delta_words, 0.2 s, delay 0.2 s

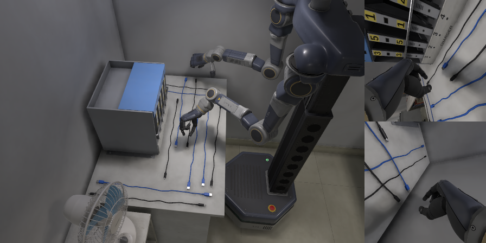R 69 1119 1376, -1 82 57, -100 -2 2, 9, tips 15 30 124, 15 63 126, 6 43 74, -9 40 66, -21 39 59. L 5 1119 854, -10 82 -57, 99 2 -14, 8, tips 15 -30 124, 15 -63 125, 6 -44 74, -10 -40 66, -22 -39 60. Base. Camera 1234, -1 77 64, 100 2 0

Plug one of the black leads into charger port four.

R down 32 near 7 tipaway 8 cw 1 tipright 1 open 1t500500500i500500499m500500500r500500500l500500500 L right 2 down 34 away 7 tipnear 2 ccw 1 open 1t500500500i500499500m500500500r500500500l500500499 B500500500
